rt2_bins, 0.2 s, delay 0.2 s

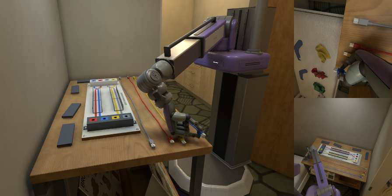R 535 473 26, -74 64 -21, 24 -4 -97, 0, tips 15 38 122, 16 62 122, 7 33 73, -8 30 66, -17 30 59. Base. Camera 912 916 349, -38 -86 -35, -91 41 0

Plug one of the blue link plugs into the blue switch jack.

0 132 124 130 127 120 128 254 127 123 129 128 132 128 128 128 128 128 128 128 127 128 128 128 128 128
